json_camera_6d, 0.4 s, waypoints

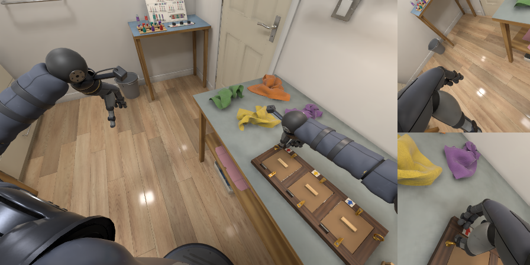R 370 57 711, -8 69 72, 85 -33 40, 19, tips 16 32 123, 24 67 125, 6 66 126, -10 40 66, -21 39 59. L -280 -65 568, 1 77 64, 6 64 -77, 96, tips 15 12 123, 21 -106 124, 4 -106 125, -13 -107 122, -28 -104 102. Base. Camera 612, 0 -66 -75
{"right": {"position": [0.370, 0.057, 0.711], "rotation": [-0.515, -0.647, 0.563, 0.854, -0.327, 0.404], "gripper": 0.019, "thumb": [0.016, 0.032, 0.123], "index": [0.024, 0.067, 0.125], "middle": [0.006, 0.066, 0.126], "ring": [-0.010, 0.040, 0.066], "little": [-0.021, 0.039, 0.059]}, "left": {"position": [-0.280, -0.065, 0.568], "rotation": [0.998, -0.044, 0.043, 0.061, 0.640, -0.766], "gripper": 0.096, "thumb": [0.015, 0.012, 0.123], "index": [0.021, -0.106, 0.124], "middle": [0.004, -0.106, 0.125], "ring": [-0.013, -0.107, 0.122], "little": [-0.028, -0.104, 0.102]}, "base": [0.000, 0.000, 0.000]}

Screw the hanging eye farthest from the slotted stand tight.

{"right": {"position": [0.351, 0.061, 0.708], "rotation": [-0.517, -0.645, 0.563, 0.853, -0.329, 0.406], "gripper": 0.024, "thumb": [0.013, 0.026, 0.125], "index": [0.024, 0.067, 0.125], "middle": [0.006, 0.066, 0.126], "ring": [-0.010, 0.040, 0.066], "little": [-0.021, 0.039, 0.059]}, "left": {"position": [-0.280, -0.065, 0.568], "rotation": [0.998, -0.044, 0.043, 0.061, 0.641, -0.765], "gripper": 0.096, "thumb": [0.015, 0.012, 0.123], "index": [0.021, -0.106, 0.124], "middle": [0.004, -0.106, 0.125], "ring": [-0.013, -0.107, 0.122], "little": [-0.028, -0.104, 0.102]}, "base": [0.000, 0.000, 0.000]}
